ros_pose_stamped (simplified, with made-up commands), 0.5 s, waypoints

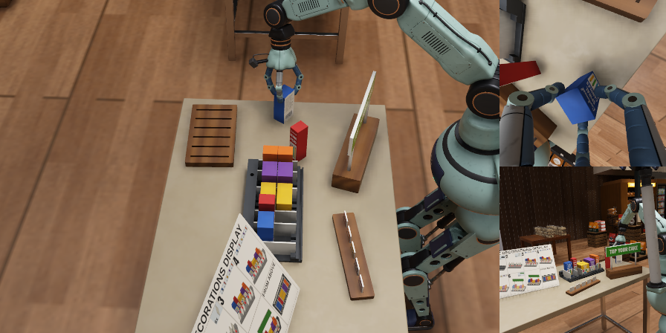R 538 -154 97, -5 29 -95, -9 -95 -29, 55, tips 0 -40 147, 24 14 146, -34 20 147. Base. Camera 494 1274 1389, 7 -65 -75, -100 -8 -2
pose: {position: {x: 0.5376, y: -0.1539, z: 0.0974}, orientation: {x: -0.988, y: 0.043, z: 0.032, w: 0.147}}
gripper: {position: 0.0554}
thumb: {thumb_x: 0.0000, thumb_y: -0.0396, thumb_z: 0.1468}
index: {index_x: 0.0244, index_y: 0.0144, index_z: 0.1464}
middle: {middle_x: -0.0339, middle_y: 0.0196, middle_z: 0.1470}
base: {forward: 0.0000, left: 0.0000, turn_left: 0.000}

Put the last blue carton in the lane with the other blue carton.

gripper: {position: 0.0495}
thumb: {thumb_x: 0.0000, thumb_y: -0.0393, thumb_z: 0.1467}
index: {index_x: 0.0171, index_y: 0.0099, index_z: 0.1464}
middle: {middle_x: -0.0337, middle_y: 0.0189, middle_z: 0.1468}
base: {forward: -0.0001, left: -0.0001, turn_left: 0.000}
